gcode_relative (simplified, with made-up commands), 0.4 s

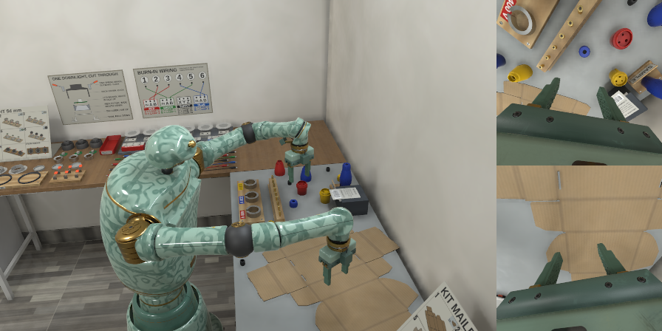R 682 -117 110, 0 0 -100, 68 73 0, 66. L 524 348 177, -1 0 -100, 73 68 -1, 70. Base. Camera 658 -1069 1045, -20 84 -49, 98 20 -6

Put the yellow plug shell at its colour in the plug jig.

T2 G91 G1 X60.7 Y51.5 Z-42.6 A0.2 B0.0 C13.5 S66.0
